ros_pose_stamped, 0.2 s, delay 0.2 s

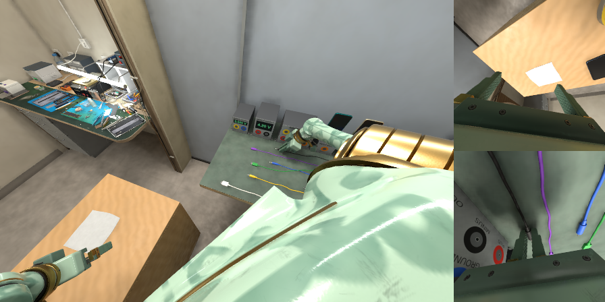R 311 -619 18, 38 17 -91, -49 87 -4, 11. L 373 239 144, 40 -9 -91, 19 98 -1, 110. Base. Head -40 51. Camera 97 -49 660, 48 -40 -78, -64 -77 0
right_pose: {position: {x: 0.3111, y: -0.6190, z: 0.0178}, orientation: {x: -0.251, y: 0.945, z: 0.032, w: 0.209}}
right_gripper: {position: 0.0106}
left_pose: {position: {x: 0.3731, y: 0.2390, z: 0.1438}, orientation: {x: 0.093, y: 0.973, z: -0.024, w: 0.208}}
left_gripper: {position: 0.1100}
base: {forward: 0.0000, left: 0.0000, turn_left: 0.000}
head: {pan: -0.691, tilt: 0.894}

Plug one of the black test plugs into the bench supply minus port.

right_pose: {position: {x: 0.3067, y: -0.6034, z: 0.0862}, orientation: {x: -0.179, y: 0.961, z: 0.021, w: 0.211}}
right_gripper: {position: 0.0004}
left_pose: {position: {x: 0.3730, y: 0.2389, z: 0.1439}, orientation: {x: 0.093, y: 0.973, z: -0.024, w: 0.208}}
